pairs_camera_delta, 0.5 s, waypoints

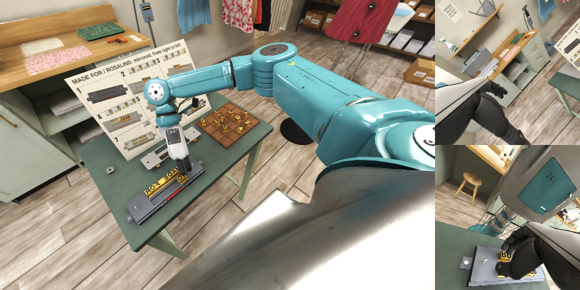R -104 58 526, 1 61 80, 24 77 -59, 26, tips 15 26 124, 24 67 125, 7 67 125. L -550 15 114, 0 62 79, 61 62 -49, 96, tips 15 12 123, 21 -106 124, 4 -106 125. Base. Head -38 52. Camera 518, 0 -62 -79

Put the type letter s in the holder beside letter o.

R: position x=+30 y=-53 z=+42 rotation rx=+0.0 ry=+29.4 rz=+38.3 grip=-1 thumb thumb_x=+0 thumb_y=+0 thumb_z=+0 index index_x=+0 index_y=+0 index_z=+0 middle middle_x=+0 middle_y=+1 middle_z=+0 | L: position x=+0 y=+0 z=-1 | head pan=+0.1 tilt=+0.0
